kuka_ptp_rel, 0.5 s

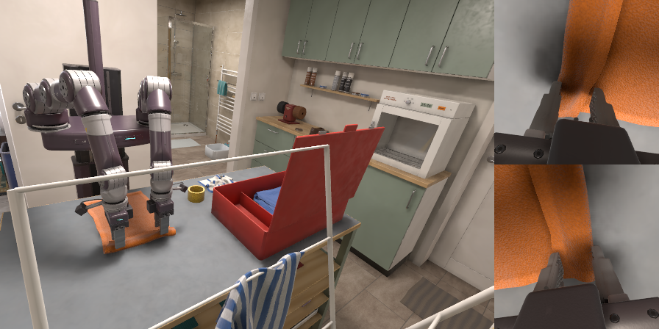R joints -15 74 -13 95 0 24 -74, 502 -68 874, 1 0 -100, 100 0 1, 38. L joints -15 67 1 87 0 25 -75, 501 74 875, 0 0 -100, -100 -1 0, 37. Torso joints 816. Base. Camera 1230 -202 1462, -70 61 -38, 61 78 13

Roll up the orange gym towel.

R: PTP_REL {A1 0.34, A2 0.09, A3 -0.58, A4 -1.71, A5 0.04, A6 2.46, A7 -0.37}
L: PTP_REL {A1 0.27, A2 0.18, A3 -0.86, A4 -1.55, A5 0.21, A6 2.46, A7 -0.46}
